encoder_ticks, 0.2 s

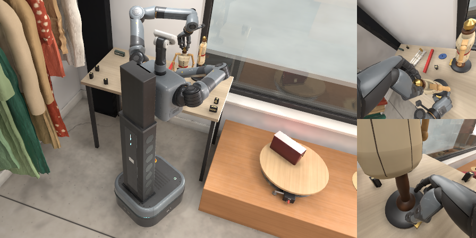R joints 95 17 -101 101 -140 69 -20, 454 155 30, 18 52 -83, 91 -42 -6, 42, tips 19 6 124, 27 84 124, 6 44 74, -13 41 66. L joints 132 74 -108 102 -73 104 -56, 466 186 354, -4 -21 -98, -16 -96 21, 20, tips 17 -27 123, 25 -61 125, 6 -64 125, -14 -43 57. Torso joints 579. Base. Camera -967 -1008 1428, 56 47 -68, 69 -72 8
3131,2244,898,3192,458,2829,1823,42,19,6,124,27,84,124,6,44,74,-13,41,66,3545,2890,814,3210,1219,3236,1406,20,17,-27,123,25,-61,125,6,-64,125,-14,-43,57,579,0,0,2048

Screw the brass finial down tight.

3124,2237,893,3179,461,2822,1817,42,17,6,124,27,85,125,6,44,73,-13,41,65,3547,2959,837,3270,1161,3143,1121,5,16,-34,121,25,-57,123,6,-59,123,-14,-43,57,578,0,0,2048
